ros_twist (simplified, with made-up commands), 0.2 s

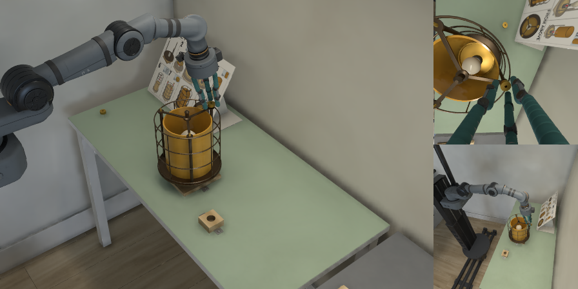R 796 5 278, 20 0 -98, 51 85 10, 33. Base. Camera -99 -1232 1333, 46 62 -63, 80 -60 -1

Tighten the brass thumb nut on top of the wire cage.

twist: {linear: {x: -0.001, y: 0.001, z: 0.002}, angular: {x: -0.44, y: -0.01, z: 2.17}}
gripper: {position: 0.033}
cmd_vel: {linear: {x: 0.000, y: 0.000}, angular: {z: 0.00}}
